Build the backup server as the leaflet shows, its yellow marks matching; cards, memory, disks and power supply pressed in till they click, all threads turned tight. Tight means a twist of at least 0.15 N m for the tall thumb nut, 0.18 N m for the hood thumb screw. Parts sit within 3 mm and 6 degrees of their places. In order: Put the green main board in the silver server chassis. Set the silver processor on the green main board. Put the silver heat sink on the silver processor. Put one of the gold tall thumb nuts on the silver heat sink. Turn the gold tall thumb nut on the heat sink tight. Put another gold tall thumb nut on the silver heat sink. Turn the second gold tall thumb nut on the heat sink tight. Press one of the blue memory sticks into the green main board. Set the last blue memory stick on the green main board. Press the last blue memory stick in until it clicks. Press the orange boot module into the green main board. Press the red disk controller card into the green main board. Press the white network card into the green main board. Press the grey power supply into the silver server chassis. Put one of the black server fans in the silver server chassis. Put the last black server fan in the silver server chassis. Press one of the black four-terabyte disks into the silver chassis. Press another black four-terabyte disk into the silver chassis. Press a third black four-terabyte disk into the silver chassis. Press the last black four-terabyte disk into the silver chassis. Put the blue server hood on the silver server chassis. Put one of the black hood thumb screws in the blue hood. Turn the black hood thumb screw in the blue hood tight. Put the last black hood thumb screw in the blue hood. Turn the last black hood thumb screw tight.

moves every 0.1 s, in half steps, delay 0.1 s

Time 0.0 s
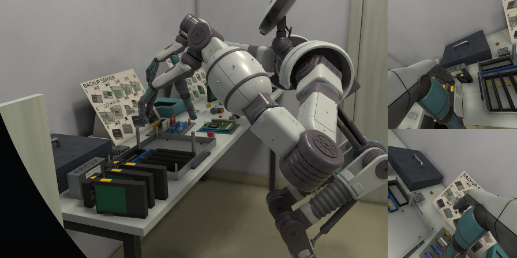C516 R469569671500600500400500497119t521486652i530630654m506630655e521546781 L478573544501600500600499502119t521513652i530370654m506370654e566584474

hold
R500494500e495510497 L500494500e504490498
R502478501e490518489 L500478500e507472497
R502460501e488512485 L502460501e509454496
R502450501e489498484 L503448499e508444498
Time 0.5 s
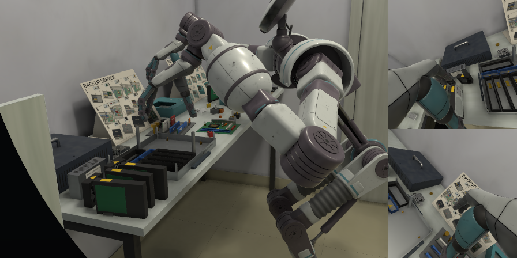C516 R469566671500600500400500497119t521486652i530630654m506630655e520548780 L478570544501600500600499502119t521513652i530370654m506370654e566582473

R501450498e491488485 L501448498e506446499
R498458499e494486487 L498456499e506452499
R498472499e493494489 L497472501e506466499
R497490501e494506491 Le506484499
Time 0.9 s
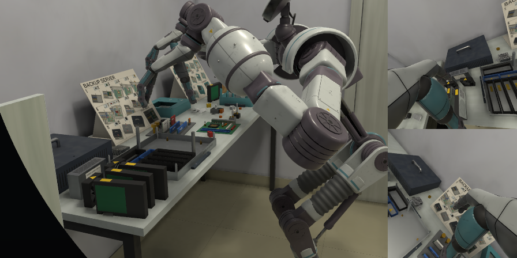C516 R469556671500600500400500497119t521486652i530630654m506630655e519546777 L479560544501600500600499502119t521513652i530370654m506370654e567571473

Re496510495
hold
hold
hold
R501500498
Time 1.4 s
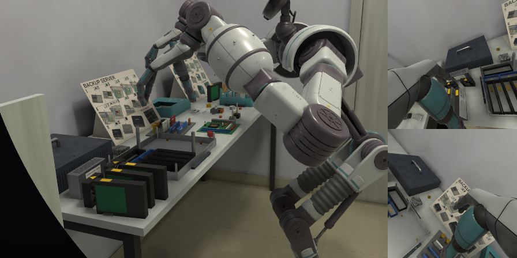C516 R469555671500600500400500497119t521486652i530630654m506630655e518547776 L478559544501600500600499502119t521513652i530370654m506370654e568569473

R501502498498500499500
R503504495497500498500
R506504494493502496500e503498502
R511506490491502492500e506494506
